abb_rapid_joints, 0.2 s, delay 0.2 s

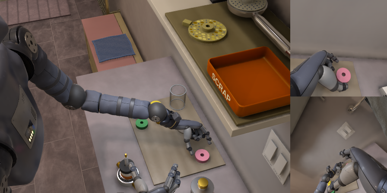R joints -9 28 -5 133 64 -43 60, 428 -85 348, 9 99 -14, 99 -11 -12, 96, tips 15 -12 123, 21 106 124, 4 106 125, -13 107 122, -28 104 102. L joints 16 17 -20 73 21 -30 56, 636 176 55, 32 -59 -74, -88 -48 0, 48, tips 15 -4 125, 15 -90 126, 6 -43 74, -10 -41 66, -21 -39 60. Torso joints 903. Camera 379 -590 1140, 5 70 -72, 100 -9 -2
T_ROB_R: MoveAbsJ [-9.4,28.1,-5.2,132.6,63.8,-42.7,60.3], vmax, fine, tool0;
T_ROB_R: g_MoveTo 96.0;
T_ROB_R: Set_thumb [14.9,-12.0,123.1];
T_ROB_R: Set_index [21.1,105.6,124.2];
T_ROB_R: Set_middle [3.9,106.3,125.3];
T_ROB_R: Set_ring [-12.5,106.7,121.6];
T_ROB_R: Set_little [-28.1,104.3,102.2];
T_ROB_L: MoveAbsJ [16.3,16.6,-19.8,72.6,20.9,-30.2,56.0], vmax, fine, tool0;
T_ROB_L: g_MoveTo 47.7;
T_ROB_L: Set_thumb [15.1,-3.8,124.6];
T_ROB_L: Set_index [15.4,-89.7,125.6];
T_ROB_L: Set_middle [6.3,-43.3,74.3];
T_ROB_L: Set_ring [-9.9,-40.5,65.6];
T_ROB_L: Set_little [-21.3,-38.9,59.5];
Set_torso [903.5];

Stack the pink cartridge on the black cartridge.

T_ROB_R: MoveAbsJ [-9.4,28.1,-5.2,132.7,63.6,-42.8,60.4], vmax, fine, tool0;
T_ROB_L: MoveAbsJ [18.2,14.0,-20.9,64.9,20.5,-25.0,54.8], vmax, fine, tool0;
T_ROB_L: Set_index [15.5,-90.2,125.6];
T_ROB_L: Set_ring [-10.0,-40.6,65.5];
T_ROB_L: Set_little [-21.1,-39.0,59.1];
